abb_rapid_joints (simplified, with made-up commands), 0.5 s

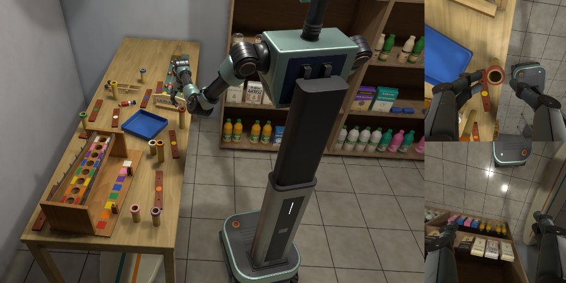R joints 24 -5 91 -5 -115 -90, 528 -209 250, 0 0 -100, 0 100 0, 126, tips 0 -75 146, 12 74 147, -12 74 147. L joints 16 25 82 24 -99 75, 494 405 174, 0 0 -100, -20 -98 0, 46, tips 0 34 145, 12 -30 146, -12 -30 146. Torso joints 931. Base. Camera -980 648 1260, 71 -21 -67, -23 -97 5
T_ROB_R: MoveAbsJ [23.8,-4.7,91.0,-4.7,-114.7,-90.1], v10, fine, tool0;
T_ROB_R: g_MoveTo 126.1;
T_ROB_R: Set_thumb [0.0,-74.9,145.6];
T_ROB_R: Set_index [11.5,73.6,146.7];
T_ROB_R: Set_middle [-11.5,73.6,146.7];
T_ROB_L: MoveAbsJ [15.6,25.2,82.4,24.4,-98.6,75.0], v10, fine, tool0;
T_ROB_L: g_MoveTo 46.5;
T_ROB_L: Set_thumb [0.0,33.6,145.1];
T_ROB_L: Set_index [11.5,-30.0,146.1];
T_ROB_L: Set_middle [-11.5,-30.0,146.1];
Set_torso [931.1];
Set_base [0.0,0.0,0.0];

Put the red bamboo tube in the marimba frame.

T_ROB_R: MoveAbsJ [23.8,-4.6,90.9,-4.7,-114.7,-90.1], v10, fine, tool0;
T_ROB_L: MoveAbsJ [15.4,25.3,82.8,24.6,-98.9,75.2], v10, fine, tool0;
T_ROB_L: g_MoveTo 52.5;
T_ROB_L: Set_thumb [0.0,35.5,145.9];
T_ROB_L: Set_index [11.5,-34.4,146.8];
T_ROB_L: Set_middle [-11.5,-34.4,146.8];
